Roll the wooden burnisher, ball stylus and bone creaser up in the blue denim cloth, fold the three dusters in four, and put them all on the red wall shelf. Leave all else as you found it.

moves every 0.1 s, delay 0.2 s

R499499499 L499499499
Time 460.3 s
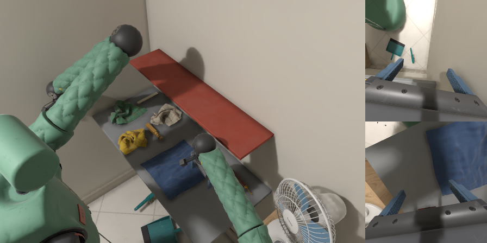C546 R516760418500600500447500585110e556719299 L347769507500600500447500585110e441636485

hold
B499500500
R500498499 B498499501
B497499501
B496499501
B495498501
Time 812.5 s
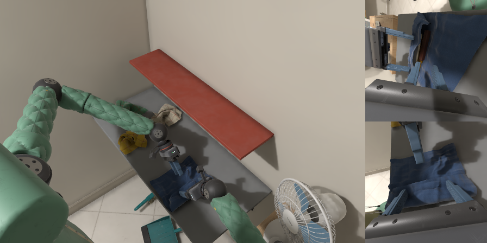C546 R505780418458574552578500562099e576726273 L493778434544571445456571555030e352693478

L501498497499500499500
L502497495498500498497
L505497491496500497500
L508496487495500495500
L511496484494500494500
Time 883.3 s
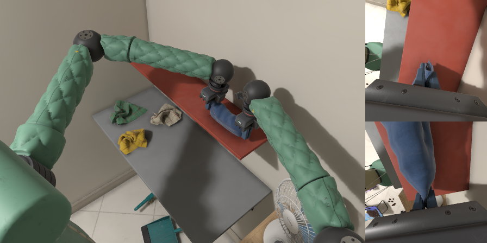C546 R556705428500600500578500563006e581660303 L523705469486597519578499563007e406640481

R500503498 L500503499
R501503499 L500503499
R501502500 L501502499
R501501500 L501502500
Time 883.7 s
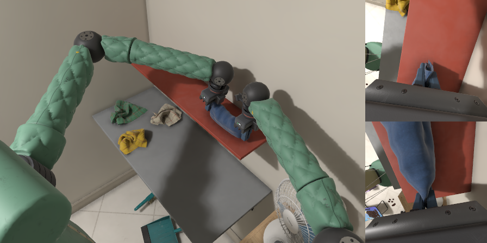C546 R556707428500600500578500563006e581661303 L523707469486597519578499563007e407641481

R502501500 L502501500
R502501500 L502501500
R502501500 L502501500
R502501500 L502501500
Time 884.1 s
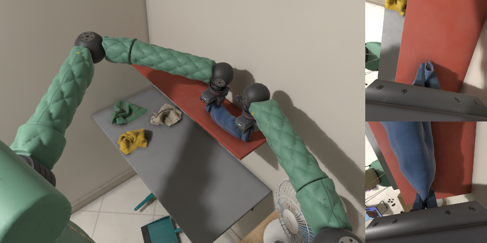C546 R557708428500600500578500563006e581662304 L524708470486597518578499563007e407641481

R502501500 L502501500
R501501500 L502501500
R502501500 L502502500
R502501500 L501501500
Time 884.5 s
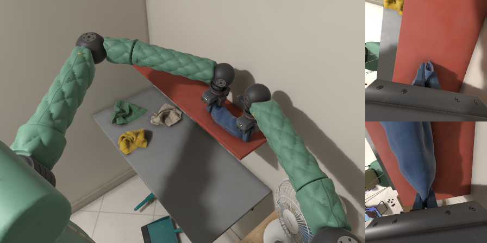C546 R558710429500600500578500563006e581663304 L525709471486597518578499563007e408642481

R501501500 L501501500
R499498498 L499499499
hold
hold
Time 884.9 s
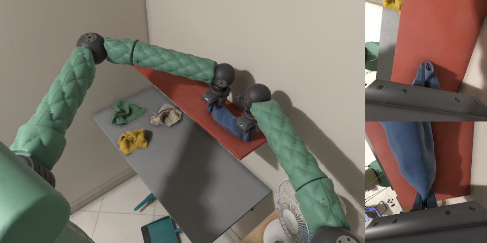C546 R559710430500600500578500563006e580663305 L525710471486597519578499563007e409642481

hold
hold
hold
hold
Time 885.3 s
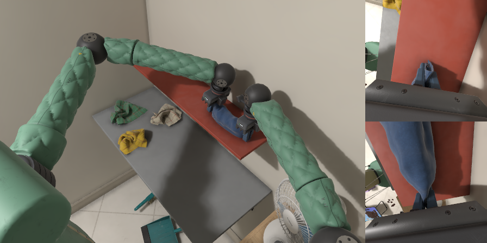C546 R558710429500600500578500563006e580663304 L525710471486597518578500563007e409642481

R500499498500500500504 L499499499500500500503
R500499499
R500499499500500500514 L500499499500500500509
R500498499 L501498499
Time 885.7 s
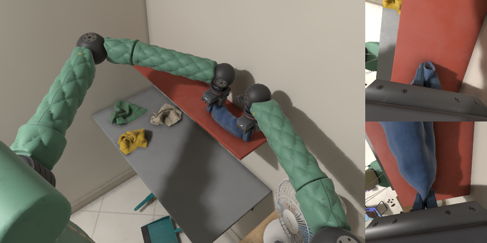C546 R559710429500600500578500563007e580663304 L525710471486597518578500563011e409642481

R501498499501500500510 L501497499500500500510
L500497499
R500498499500500500510 L500497499501500500511
R500497499
